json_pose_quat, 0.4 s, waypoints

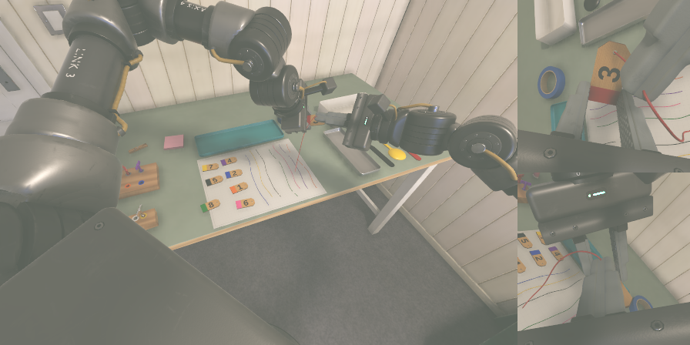R 576 161 286, 7 97 -24, 67 13 73, 0. L 605 205 247, 70 -12 -71, -69 -39 -61, 29. Camera 116 43 587, 56 36 -74, 54 -84 0
{"right": {"position": [0.576, 0.161, 0.286], "rotation": [0.198, -0.304, -0.726, -0.584], "gripper": 0.000}, "left": {"position": [0.605, 0.205, 0.247], "rotation": [0.163, -0.759, 0.526, -0.347], "gripper": 0.029}}

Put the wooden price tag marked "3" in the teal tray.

{"right": {"position": [0.581, 0.162, 0.281]}, "left": {"position": [0.605, 0.206, 0.247], "gripper": 0.001}}
